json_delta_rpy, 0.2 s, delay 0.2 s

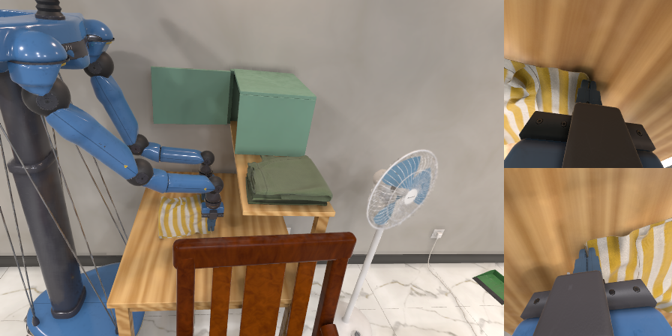R 551 -1 14, -3 0 -100, -99 -12 3, 5. L 513 238 14, -2 0 -100, 98 18 -2, 3. Base. Camera 528 -1119 932, 14 87 -47, 99 -10 10

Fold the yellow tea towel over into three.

{"right": {"position": {"x": -12.8, "y": -2.1, "z": 17.6}, "rotation": {"roll": 0.6, "pitch": -4.3, "yaw": -0.1}, "grip": 0.00}, "left": {"position": {"x": -12.6, "y": -1.9, "z": 17.1}, "rotation": {"roll": 0.8, "pitch": -4.5, "yaw": 0.0}, "grip": 0.05}}
